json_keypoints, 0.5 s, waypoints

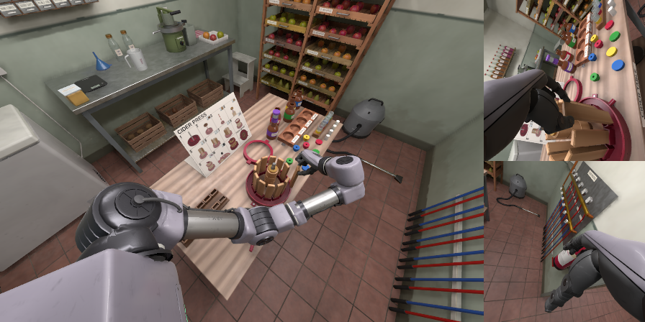R 423 -451 501, 0 0 -100, 100 0 0, 96, tips 15 -12 123, 26 105 124, 5 106 125, -16 106 122, -40 102 103. L 574 310 208, -34 24 -91, -41 -91 -9, 15, tips 14 -25 124, 22 -64 126, 5 -45 63, -12 -43 56, -28 -40 51. Base. Head 65 54. Camera 190 66 789, 24 53 -81, 91 -42 0
{"right": {"points": [423.4, -451.1, 621.4, 365.3, -451.2, 501.4, 481.3, -451.1, 501.4], "thumb": [15.0, -12.1, 123.1], "index": [25.9, 105.4, 124.4], "middle": [5.0, 106.3, 125.3], "ring": [-16.1, 106.2, 121.7], "little": [-39.7, 102.0, 103.2]}, "left": {"points": [614.7, 280.6, 317.0, 566.4, 293.8, 206.5, 580.8, 325.4, 209.5], "thumb": [13.8, -24.7, 124.1], "index": [22.0, -64.3, 125.9], "middle": [5.0, -44.7, 62.8], "ring": [-11.8, -43.1, 56.3], "little": [-27.7, -39.8, 51.4]}, "base": [0.0, 0.0, 0.000], "head": [1.142, 0.946]}

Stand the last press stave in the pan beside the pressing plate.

{"right": {"points": [423.3, -451.1, 621.3, 365.3, -451.1, 501.3, 481.3, -451.1, 501.3]}, "left": {"points": [591.0, 296.3, 311.1, 545.7, 315.9, 201.2, 554.1, 334.3, 202.9], "thumb": [15.6, -29.7, 123.0], "index": [22.0, -60.1, 124.7], "middle": [5.0, -43.7, 65.9], "ring": [-11.8, -42.1, 58.2], "little": [-27.7, -38.8, 53.6]}}
